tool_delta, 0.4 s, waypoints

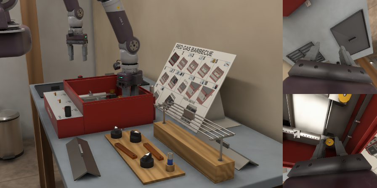R -47 368 1202, 0 100 0, 66 0 75, 33. L -323 261 1627, -1 100 -1, -96 0 29, 64. Base. Camera 439, 0 27 96, 100 2 0

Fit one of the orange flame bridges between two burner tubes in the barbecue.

R500500457500500500500 L500500500 B500500500
